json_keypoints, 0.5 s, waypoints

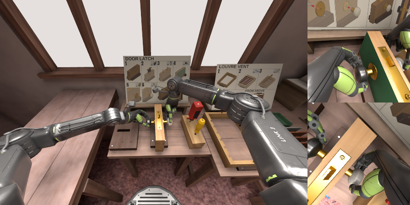R 479 -92 92, -72 -4 -69, 69 8 -72, 38, tips 15 19 125, 24 71 125, 6 73 125, -10 43 56, -22 42 51. L 467 35 89, -14 -71 -69, -98 -2 21, 39, tips 15 -19 124, 23 -73 125, 6 -73 125, -10 -43 56, -22 -42 51. Base. Head 0 43. Camera 106 2 593, 72 0 -69, 0 -100 0
{"right": {"points": [565.8, -87.5, 174.4, 459.1, -94.0, 112.7, 499.1, -89.7, 70.5], "thumb": [15.2, 18.9, 124.5], "index": [24.0, 71.4, 125.2], "middle": [5.9, 73.0, 125.0], "ring": [-10.3, 42.9, 56.0], "little": [-22.1, 42.0, 50.6]}, "left": {"points": [483.5, 120.7, 171.1, 438.2, 34.5, 95.0, 495.7, 35.5, 82.4], "thumb": [14.9, -19.0, 124.2], "index": [23.4, -72.8, 125.4], "middle": [5.7, -72.9, 125.2], "ring": [-9.9, -42.8, 55.6], "little": [-22.0, -41.5, 50.5]}, "base": [0.0, 0.0, 0.000], "head": [0.001, 0.759]}

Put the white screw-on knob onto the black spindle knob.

{"right": {"points": [568.9, -89.8, 171.7, 464.9, -95.5, 108.0, 494.7, -92.2, 74.8], "thumb": [16.1, 20.8, 124.1], "index": [23.6, 71.0, 124.8], "middle": [6.1, 71.9, 124.6], "ring": [-10.7, 42.3, 55.8], "little": [-21.7, 42.0, 50.5]}, "left": {"points": [483.2, 120.4, 170.2, 446.1, 34.1, 92.4, 488.9, 35.3, 83.1], "thumb": [18.8, -47.7, 116.3], "index": [21.9, -57.7, 121.4], "middle": [5.8, -58.4, 120.1], "ring": [-10.0, -43.0, 55.4], "little": [-21.6, -41.5, 50.4]}, "base": [0.1, 0.0, 0.000]}
